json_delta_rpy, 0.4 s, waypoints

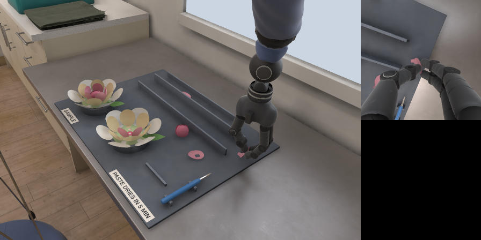R 525 -741 60, 1 0 -100, -8 -100 0, 0, tips 0 -9 176, 15 8 178, -15 9 178. Base. Camera -132 -900 634, 69 41 -60, 53 -85 3

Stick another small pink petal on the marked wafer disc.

{"arm": {"position": {"x": -0.4, "y": 0.4, "z": 33.9}, "thumb": {"thumb_x": 0.0, "thumb_y": 3.2, "thumb_z": -1.1}, "index": {"index_x": 0.0, "index_y": -2.2, "index_z": -0.8}, "middle": {"middle_x": 0.0, "middle_y": -2.6, "middle_z": -0.9}}}
